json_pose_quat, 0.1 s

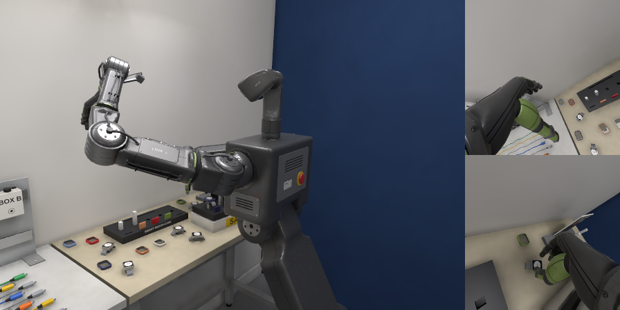R 582 -196 102, -1 1 -100, 56 -83 -2, 13, tips 15 27 124, 16 66 125, 7 44 74, -10 41 66, -21 39 60. L 498 290 462, 0 0 -100, -100 0 0, 96, tips 15 12 123, 21 -106 124, 4 -106 125, -13 -107 122, -28 -104 102. Base. Camera -532 947 657, 58 -78 -23, -80 -60 3
{"right": {"position": [0.582, -0.196, 0.102], "rotation": [0.008, -0.957, -0.290, 0.004], "gripper": 0.013, "thumb": [0.015, 0.027, 0.124], "index": [0.016, 0.066, 0.125], "middle": [0.007, 0.044, 0.074], "ring": [-0.010, 0.041, 0.066], "little": [-0.021, 0.039, 0.060]}, "left": {"position": [0.498, 0.290, 0.462], "rotation": [0.002, 0.707, -0.707, 0.000], "gripper": 0.096, "thumb": [0.015, 0.012, 0.123], "index": [0.021, -0.106, 0.124], "middle": [0.004, -0.106, 0.125], "ring": [-0.013, -0.107, 0.122], "little": [-0.028, -0.104, 0.102]}, "base": [0.000, 0.000, 0.000]}

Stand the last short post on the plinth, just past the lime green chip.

{"right": {"position": [0.582, -0.251, 0.100], "rotation": [0.030, -0.979, -0.201, 0.010], "thumb": [0.015, 0.026, 0.124], "index": [0.015, 0.066, 0.125]}}
